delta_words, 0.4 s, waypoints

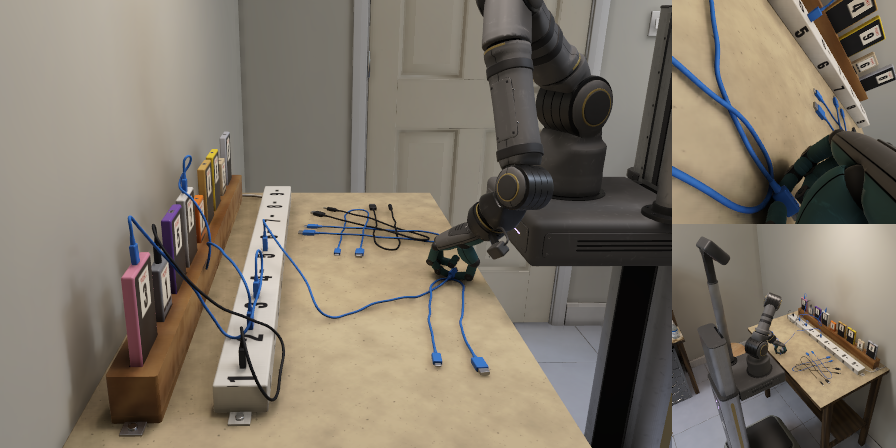R 198 425 959, 11 97 23, -85 -2 53, 3, tips 14 27 90, 16 49 91, 6 37 63. Base. Camera 1243, 0 33 95, 100 -1 0

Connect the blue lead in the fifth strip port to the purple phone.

R right 1 down 2 tipaway 0 close 3t501508497i501494497m500500495 B500500500
